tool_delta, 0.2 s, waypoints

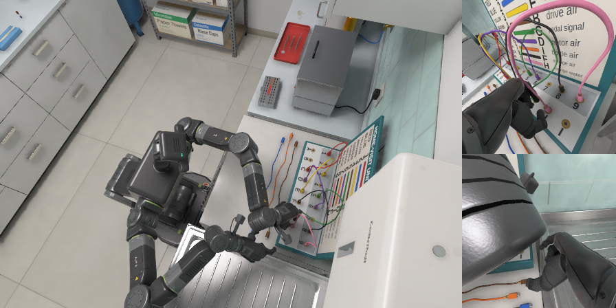R 55 1083 150, 44 80 40, 70 -3 -71, 48, tips 15 4 124, 15 90 125, 7 43 74, -10 40 66, -21 39 60. L 164 1118 223, 19 97 -17, -77 4 -64, 8, tips 17 -30 107, 18 -63 107, 6 -44 74, -10 -40 65, -21 -39 59. Base. Camera 1222, -6 90 43, 100 7 0

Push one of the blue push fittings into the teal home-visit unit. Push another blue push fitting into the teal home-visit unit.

R500501501499500500499t500500500i500500500m500500500r500499500l500501499 L482508482500500500506t499506500i499494501m500500500r500500500l500500500 B500501500
